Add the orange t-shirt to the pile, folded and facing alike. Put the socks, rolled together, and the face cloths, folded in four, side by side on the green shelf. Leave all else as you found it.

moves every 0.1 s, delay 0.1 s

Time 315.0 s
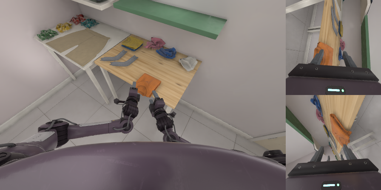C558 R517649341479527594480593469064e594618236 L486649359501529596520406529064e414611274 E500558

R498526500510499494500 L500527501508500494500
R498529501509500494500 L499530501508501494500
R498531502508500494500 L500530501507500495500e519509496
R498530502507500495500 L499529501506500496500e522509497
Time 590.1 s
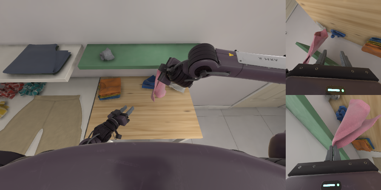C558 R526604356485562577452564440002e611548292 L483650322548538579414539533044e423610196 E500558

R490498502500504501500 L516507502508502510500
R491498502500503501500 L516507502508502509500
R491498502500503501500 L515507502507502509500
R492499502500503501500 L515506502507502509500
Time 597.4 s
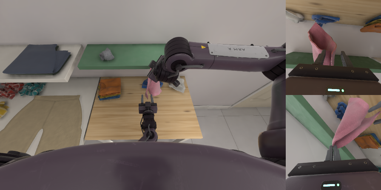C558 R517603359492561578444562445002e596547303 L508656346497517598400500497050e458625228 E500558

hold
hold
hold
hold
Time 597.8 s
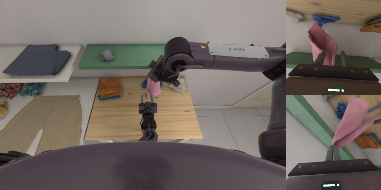C558 R517603359492561578444562445002e596547303 L508656346497517598400500497050e458625228 E500558

hold
hold
L499499499501500500480
hold
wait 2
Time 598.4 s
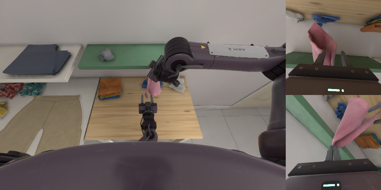C558 R517603359492561578444562445002e596547303 L508656346497517599400500497043e458625228 E500558

hold
hold
L499499499500500500482
hold
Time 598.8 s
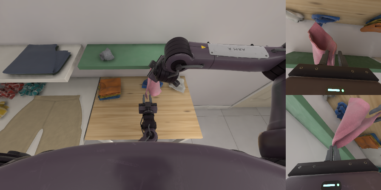C558 R517603359492561578444562445002e596547303 L508656346497517599400500497023e458625228 E500558

hold
L499500499
hold
hold
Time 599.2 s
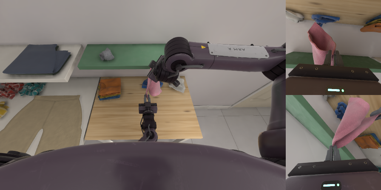C558 R517603359492561578444562445002e596547303 L508656346497517599400500497012e458625228 E500558

hold
hold
hold
hold
hold
hold
hold
hold
hold
hold
hold
hold
hold
hold
hold
hold
hold
hold
hold
hold
hold
hold
hold
hold
hold
hold
hold
hold
hold
hold
hold
hold
hold
hold
hold
hold
hold
hold
hold
hold
hold
hold
hold
hold
L499499499500500500494
L499499499500500500494
L499499499500500500494
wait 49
R500500497500499499500 L496498498499502502500
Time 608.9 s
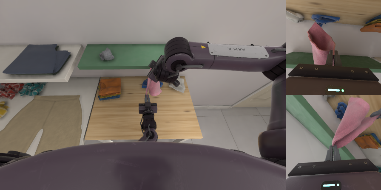C558 R517603359492561578444562445002e596547303 L508656346497517599400500497004e458625228 E500558

R501501496500498498500 L492497498498504505500
R501502494501497498500 L490496497498505507500
R501502494501496498500 L490496497498506507500
R503503493500496498500 L489496497497507508500
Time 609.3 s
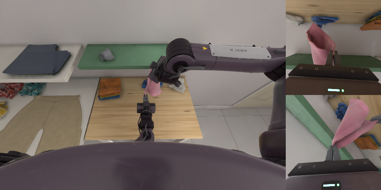C558 R518604358491561578447564444002e598548302 L506655346500519598400493502004e453626227 E500558

R503504493500496498500 L487495497497507509500
R503504493501495497500 L487494496497508510500
R503505492501494497500 L487493496496508511500
R503506491501494497500 L486493496496509512500
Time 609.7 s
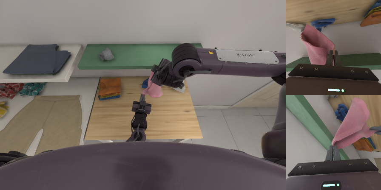C558 R520606356488561578453566441002e602549299 L501653345509524597403480514004e441626226 E500558

R504506491501494497500 L486492496497509512500
R504506491501494496500 L485492496496509512500
R504507490501494496500 L485491495496510512500
R503507489500493497500 L486491495496510513500
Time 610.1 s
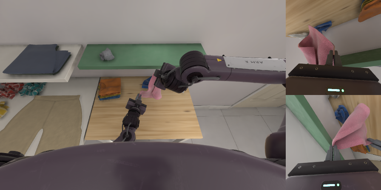C558 R522609352483561577462568438002e608550295 L495650344516533593411464528004e429624226 E500558

R503507489500493497500 L486491495496510513500
R503508489501493496500e511501488 L487490495496511513500
R503509489501493497500e512499487 L487490494497511513500
R503509489501493498500e514502484 L487489494499512513500
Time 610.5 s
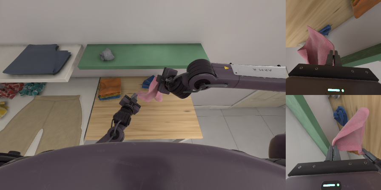C558 R524613348479562576472571435002e614551289 L489646342523542588426450544004e416621228 E500558

R503509489501493498500 L488489494500512513500
R503509488501494498500 L489489493500512512500
R504509488501494498500 L489488493500512512500
R503511488501493498500 L489488493501512512500
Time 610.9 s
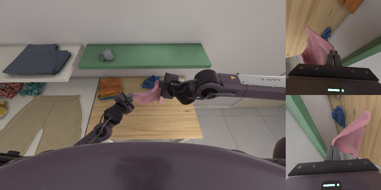C558 R525617344473562574481572433002e619552282 L484641339530549582446437556004e404614231 E500558

R502511489501494498500 L490488493501511511500
R502510489501494498500 L491489493500511511500
R502510489501494498500 L491489494500510510500
R502510489501495498500 L492489494500510510500
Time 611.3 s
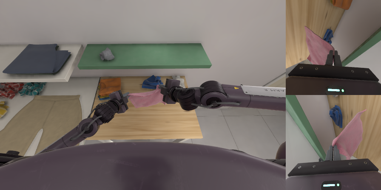C558 R526622339468562572489573433002e624554276 L480636337534554577469429563004e393606234 E500558

R502510490500495498500 L494489493500509509500
R502509491500495498500 L494491494500508508500
R502508492501496499500 L494492494500508508500
R501507492501497499500 L495491495500507507500
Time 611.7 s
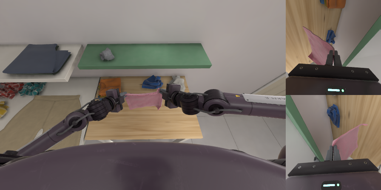C558 R527626335465562570497574433002e626556271 L477632334537559572488426566004e386599238 E500558

R501505493501497499500 L496493495500505505500
R501503495 L498496497500503503500
hold
hold
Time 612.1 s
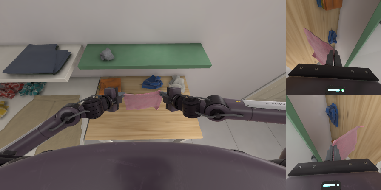C558 R528629333463562569500575433002e627557269 L475629333537562569500426567004e384595240 E500558

hold
hold
hold
hold
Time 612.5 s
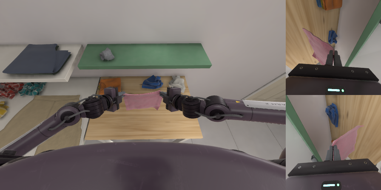C558 R528629333463562569500574433002e627557269 L475629333537562569500426567004e384595240 E500558

hold
hold
hold
hold
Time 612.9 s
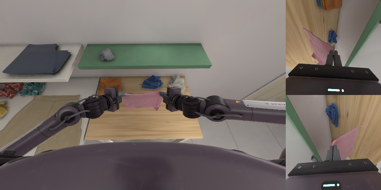C558 R528629333463562569500574433002e627557269 L475629333537562569500426567004e384595240 E500558

hold
hold
hold
hold
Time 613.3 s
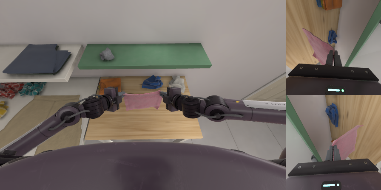C558 R528629333463562569500574433002e627557269 L475629333537562569500426567004e384595240 E500558

hold
hold
hold
hold
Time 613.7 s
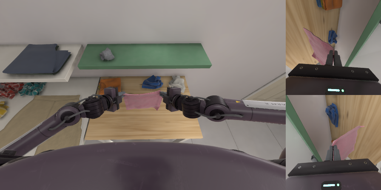C558 R528629333463562569500574433002e627557269 L475629333537562569500426567004e384595240 E500558

hold
hold
hold
hold
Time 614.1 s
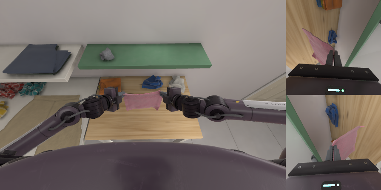C558 R528629333463562569500574433002e627557269 L475629333537562569500426567004e384595240 E500558

hold
hold
hold
hold
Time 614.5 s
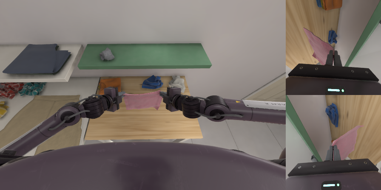C558 R528629333463562569500574433002e627557269 L475629333537562569500426567004e384595240 E500558

hold
hold
hold
hold
